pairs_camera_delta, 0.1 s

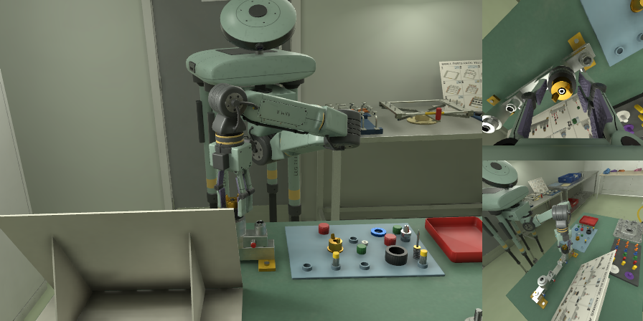R -19 101 1018, 4 95 32, 81 16 -57, 55. Base. Camera 1425, -5 -95 -32

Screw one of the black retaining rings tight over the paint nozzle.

position x=+0 y=+0 z=+0 rotation rx=-1.2 ry=-24.5 rz=-8.4 grip=+7 | base forward=+0 left=+0 turn_left=+0.0
